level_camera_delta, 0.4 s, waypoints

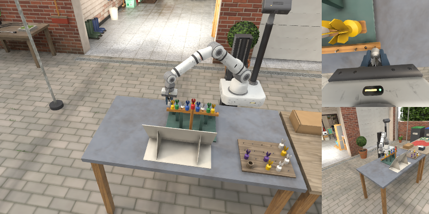R 53 1009 1320, 0 100 1, -99 0 17, 25. Base. Camera 1126, -1 62 78, 100 1 0

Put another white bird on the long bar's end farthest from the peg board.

R500523499500500500492 B500500500
